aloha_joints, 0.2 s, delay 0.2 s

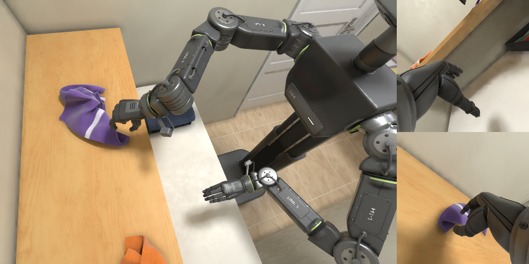R joints 97 16 -96 68 45 -72 78, 718 -81 485, 28 -9 -96, 92 -26 29, 19, tips 11 18 105, 13 62 106, 5 37 62, -8 34 53, -19 34 48. L joints 39 52 -87 123 -30 -68 96, 467 143 252, 53 -5 -85, -84 7 -53, 81, tips 13 11 103, 18 -89 104, 3 -89 106, -11 -90 102, -23 -88 86. Torso joints 941. Base. Camera 667 218 980, -27 -40 -87, -93 33 14
[0.678, 0.914, -1.519, 2.154, -0.525, -1.185, 1.678, 1.00, 0.013, 0.011, 0.103, 0.018, -0.089, 0.104, 0.003, -0.089, 0.106, -0.011, -0.090, 0.102, -0.023, -0.088, 0.086, 1.685, 0.274, -1.676, 1.192, 0.787, -1.252, 1.358, 0.23, 0.011, 0.018, 0.105, 0.013, 0.062, 0.106, 0.005, 0.037, 0.062, -0.008, 0.034, 0.053, -0.019, 0.034, 0.048, 0.941, 0.000, 0.000, 0.000]

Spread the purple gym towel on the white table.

[0.678, 0.913, -1.519, 2.153, -0.526, -1.185, 1.678, 1.00, 0.013, 0.011, 0.103, 0.018, -0.089, 0.104, 0.004, -0.089, 0.106, -0.011, -0.090, 0.102, -0.023, -0.088, 0.086, 1.683, 0.161, -1.791, 1.134, 0.744, -1.362, 1.597, 0.25, 0.012, 0.017, 0.104, 0.013, 0.063, 0.106, 0.005, 0.036, 0.062, -0.008, 0.034, 0.055, -0.018, 0.033, 0.049, 0.941, 0.000, 0.000, 0.000]
